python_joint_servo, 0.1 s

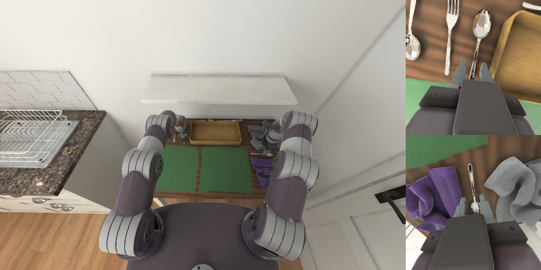R joints 24 64 10 71 0 35 -109, 510 -387 54, 0 0 -100, 100 -8 0, 30. L joints -6 71 11 56 -8 22 15, 651 137 43, 33 2 -94, 4 -100 -1, 33. Torso joints 816. Base. Head 0 52. Camera 20 -1 845, 61 0 -79, 0 -100 0
right.servo_j([0.417, 1.110, 0.177, 1.244, 0.002, 0.606, -1.907])
right.gripper.move(0.030)
left.servo_j([-0.108, 1.246, 0.199, 0.976, -0.146, 0.386, 0.268])
left.gripper.move(0.033)
torso.move(0.816)
base.move(0.000, 0.000, 0.000)
head.move(0.001, 0.908)

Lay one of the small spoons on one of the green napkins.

right.servo_j([0.414, 1.159, 0.182, 1.209, -0.012, 0.583, -1.878])
left.servo_j([-0.106, 1.339, 0.149, 0.873, -0.127, 0.441, 0.247])
